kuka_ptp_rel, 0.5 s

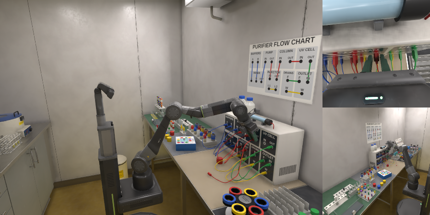R joints 27 40 35 13 77 -25, 682 -334 223, 51 -1 -86, -3 -100 0, 23. Torso joints 306. Base. Camera -123 -1185 683, 27 93 -23, 96 -29 -4

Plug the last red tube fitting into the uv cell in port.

PTP_REL {A1 2.35, A2 -4.47, A3 2.72, A4 3.12, A5 3.14, A6 -5.91}
GRIP(25.7)
